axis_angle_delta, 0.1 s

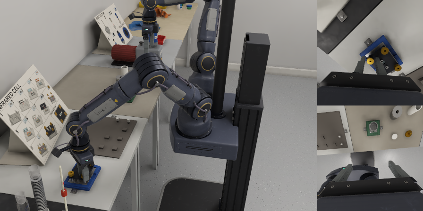R 329 -173 314, 0 0 -100, 0 -100 0, 110. L 428 489 46, 0 0 -100, 71 -71 1, 29. Base. Camera -25 1389 900, 17 -85 -50, -98 -20 1

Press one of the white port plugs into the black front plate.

right position: 0.0 0.0 0.0; rotation: 0.37 -0.93 0.00 0.1
left position: 0.0 0.0 0.3; gripper: 3.5
base: 0.0 0.0 0.0
